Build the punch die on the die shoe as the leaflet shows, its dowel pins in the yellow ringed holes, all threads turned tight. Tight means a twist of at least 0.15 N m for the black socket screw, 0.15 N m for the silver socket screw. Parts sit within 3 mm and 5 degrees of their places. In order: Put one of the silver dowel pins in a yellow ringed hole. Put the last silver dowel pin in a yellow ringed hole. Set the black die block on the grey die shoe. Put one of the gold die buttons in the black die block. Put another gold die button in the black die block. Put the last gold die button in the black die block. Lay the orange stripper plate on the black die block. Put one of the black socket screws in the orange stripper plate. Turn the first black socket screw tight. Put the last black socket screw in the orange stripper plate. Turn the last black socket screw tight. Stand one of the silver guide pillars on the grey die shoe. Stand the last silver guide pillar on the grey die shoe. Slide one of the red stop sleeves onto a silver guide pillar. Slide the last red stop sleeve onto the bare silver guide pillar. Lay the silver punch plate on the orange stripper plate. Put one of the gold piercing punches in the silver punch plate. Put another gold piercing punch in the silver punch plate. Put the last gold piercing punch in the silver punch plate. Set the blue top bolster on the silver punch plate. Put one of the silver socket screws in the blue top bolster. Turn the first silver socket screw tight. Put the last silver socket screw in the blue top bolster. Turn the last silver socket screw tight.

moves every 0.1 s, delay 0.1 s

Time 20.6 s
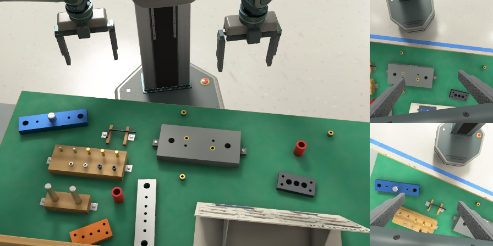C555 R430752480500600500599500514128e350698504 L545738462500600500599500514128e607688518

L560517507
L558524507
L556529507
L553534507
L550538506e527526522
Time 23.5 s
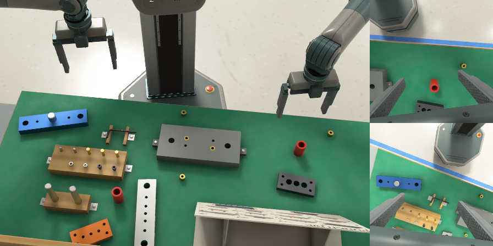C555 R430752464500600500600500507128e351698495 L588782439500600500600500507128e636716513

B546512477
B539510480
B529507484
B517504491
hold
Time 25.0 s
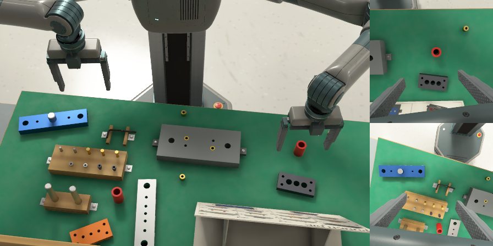C555 R426753450500600501600500500083e351699487 L584782419500600500600500501128e637715486

R476526468500504500460 L499500500
R476537469499504500460
R477542471499504500474e494522499
R480546475499504500500
R483548478499505500500
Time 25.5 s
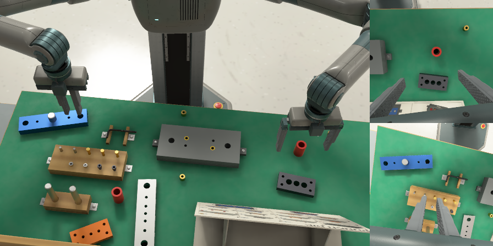C555 R417767438500600501600500494024e348708487 L584782419500600500600500501128e637715486

R487551483499505500500
R489552486499504501500
R493546492499503500500
R496537496499503500500e500514497
R498523499
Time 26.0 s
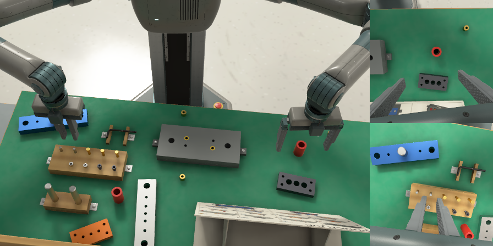C555 R413789432500600501599500488024e347718486 L584782419500600500600500501128e637715486

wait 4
L500499501
hold
R500498502
hold
hold
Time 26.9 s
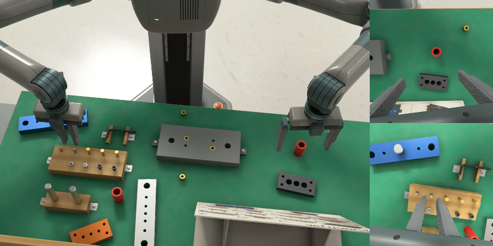C555 R413790432500600500599500488024e346718486 L584782419500600500600500501128e637715486

hold
R500516501
R500532500
R500541500500500501500
R500536500
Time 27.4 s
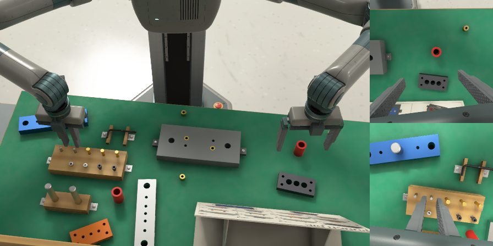C555 R413798432500600500599500488024e347722485 L584782419500600500600500501128e637715486

R500523501
hold
hold
R500500501500500500476
hold
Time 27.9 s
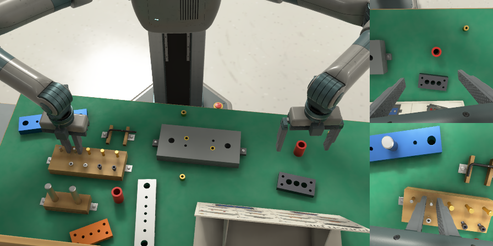C555 R413804432499600500599501488008e347725484 L584782419500600500600500501128e637715486

hold
R500499501
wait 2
R500488501
R500477501
R500464501e500483502
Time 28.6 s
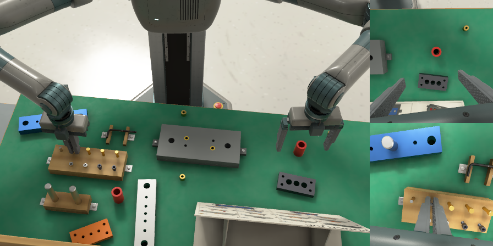C555 R413801432499600500599501488007e347724485 L584782419500600500600500501128e637715486

R503457501e501480501
R515456501e509478492
R531459502e517479482
R548468502e528481470
R559477502500500500500e535483464
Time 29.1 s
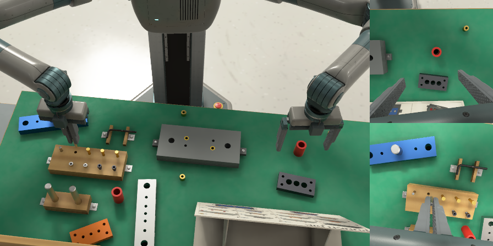C555 R421785432500600500599500487007e351715481 L584782419500600500600500501128e637715486

R564485503e541486461
R566489503e544487461
R566493503e547489462
R566495503e551490463
R566497503e553493465
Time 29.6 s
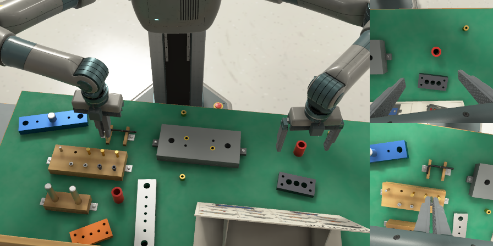C555 R448780432499600500599501487007e370709464 L584782419500600500600500501128e637715486

R567497503e555494467
R566498503e556495470
R566500503e559497472
R566502503e560499475
R566503503e561500478
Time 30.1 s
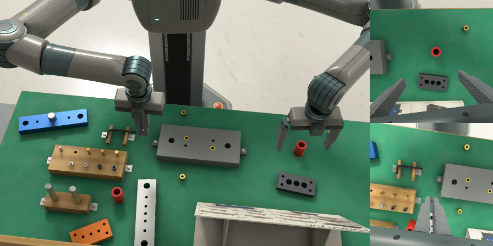C555 R477780433499600500599501487007e394706451 L584782419500600500600500501128e637715486

R566505503e562502481
R565506503e562504484
R565508503e561506487
R564511503
R561517503
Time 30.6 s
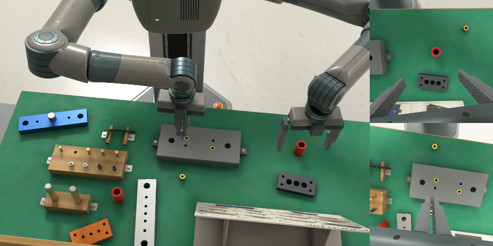C555 R502783433499600500599501487007e421707444 L584782419500600500600500501128e637715486

R556524503
R540527502
R522526502
R507518501
R501509501
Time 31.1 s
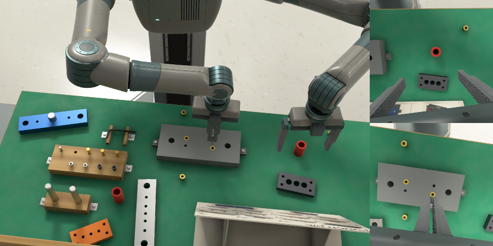C555 R521793434499600500599501487007e437714442 L585782419500600500600500501128e637715486

hold
hold
hold
R499500501
R498503501
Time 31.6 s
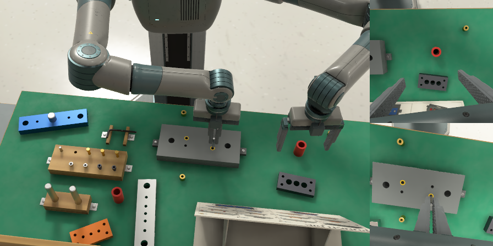C555 R521795434500600500599500487007e437715442 L584782419500600500600500501128e637715486

R498505502
R499506502
R499506502
R499506501
R499506501
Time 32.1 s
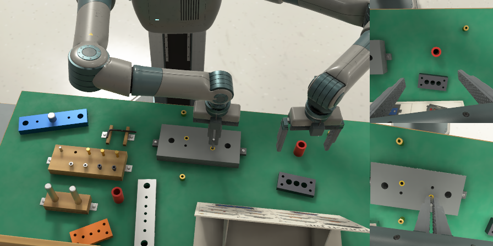C555 R521797434500600500599500488007e437716442 L584782419500600500600500501128e637715486

R499506501
R499508501
R499507501
R499506501
R499506501
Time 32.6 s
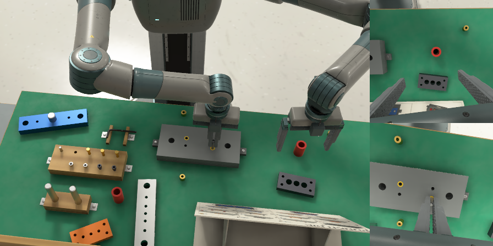C555 R521800434499600500599500488007e437718442 L584782419500600500600500501128e637715486

R499506501
R499505501
R499503501
hold
hold
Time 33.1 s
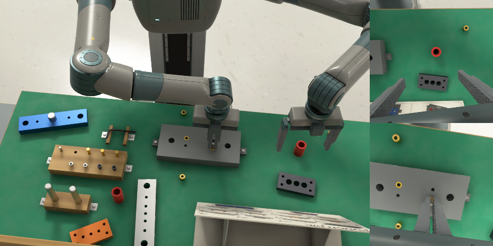C555 R521802434500600500599500487007e438719442 L584782419500600500600500501128e637715486

R499500501500500500511
R499498501
R499489501
R498477501500500499500
R490465501e488477503
R479459501500500499507e480475503
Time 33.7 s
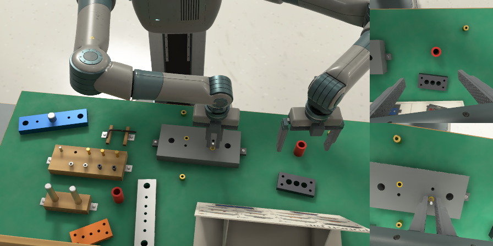C555 R521798434500600500599500488018e436716442 L584782419500600500600500501128e637715486

R463462500e464476504
R449470501
R439479500
R435485500
R434489500
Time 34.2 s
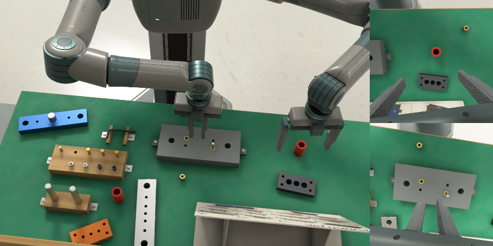C555 R503785434501600499599499488025e415708445 L584782419500600500600500501128e637715486

R434491500
R434492500e441498518
R434493500e442498521
R433495501e443500524
R433497501e444504526
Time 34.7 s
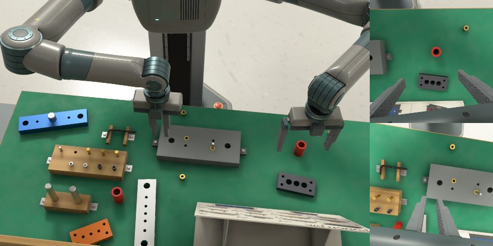C555 R475782433501600499599499488025e389707453 L584782419500600500600500501128e637715486

R433498500e444506529
R433498500e447507531
R433499500e449508533
R434500500e451509535
R434502500e455509536
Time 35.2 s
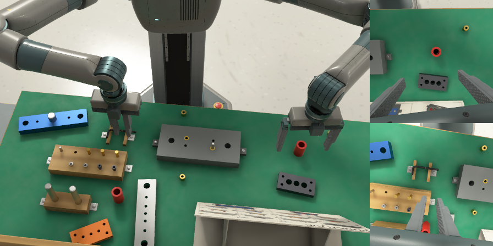C555 R447781433501600500599499488025e366710467 L584782419500600500600500501128e637715486

R434503500
R434505500
R434506500
R435510500
R437513500
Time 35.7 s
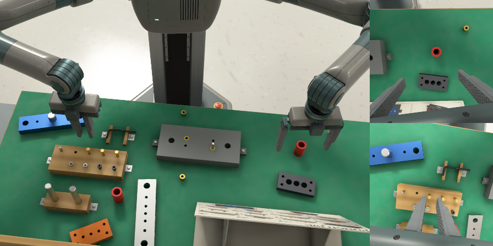C555 R419783433501600500599499488025e348716485 L584782419500600500600500501128e637715486

R448518500
R462520501e486511519
R479515501e494504509
Re498501503
hold
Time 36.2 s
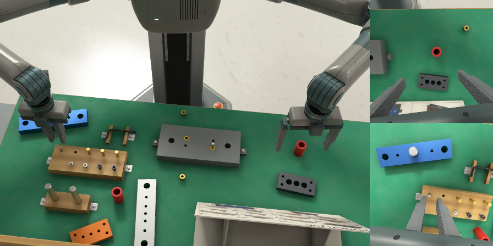C555 R401791433501600500599499488025e341720494 L584782419500600500600500501128e637715486

hold
hold
R500515501
R501530501500500501500
R501539501
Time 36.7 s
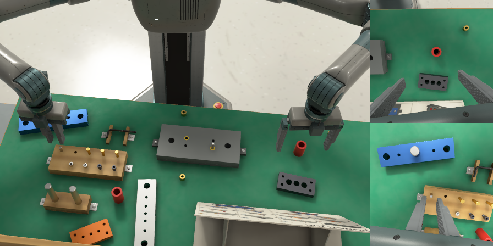C555 R401793433501600500599499487025e341721493 L584782419500600500600500501128e637715486

R500535500
R500523501
hold
hold
R500499501500500500476
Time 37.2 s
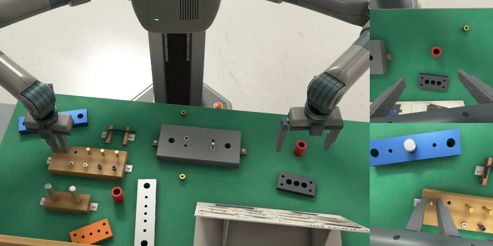C555 R401804433500600500599500488025e342725492 L584782419500600500600500501128e637715486

hold
hold
hold
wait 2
R500488501
R500476501
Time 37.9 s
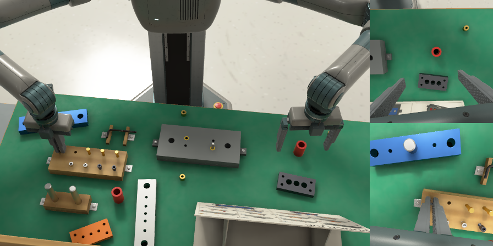C555 R401804433500600500599500488007e342725492 L584782419500600500600500501128e637715486

R500463501e500484502
R503457501
R517456503
R533459505
R550468506
